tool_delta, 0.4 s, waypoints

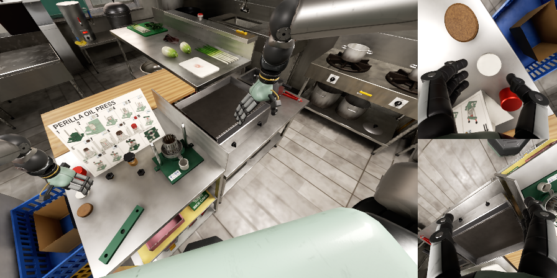R 185 395 440, 0 100 0, -97 0 -24, 126, tips 0 -75 145, 23 74 147, 0 74 147, -23 74 147. L -593 672 260, 0 100 -2, -100 0 2, 71, tips 0 45 145, 23 -44 147, 0 -44 146, -23 -44 146. Base. Camera 727, 0 78 63, 100 0 0

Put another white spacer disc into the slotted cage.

R500499500500500500500 L503506510500499497501i500500500m500500500r500500500 B500500500
